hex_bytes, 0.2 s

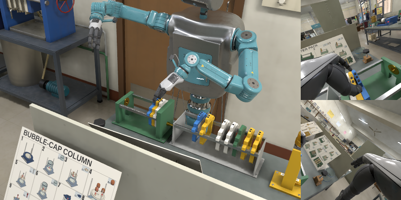R -243 610 1439, -3 88 -48, -7 -48 -88, 96, tips 15 -12 123, 21 106 124, 4 106 125. L 55 777 1263, -39 91 15, 51 7 86, 34, tips 17 -13 125, 15 -81 125, 6 -44 67. Base. Camera 961, 1 53 85, 100 -2 0

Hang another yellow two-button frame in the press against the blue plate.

8008008008008008000008008008008008008008008008006607F96E4800800800A207F77F4801800800800800801823800800800
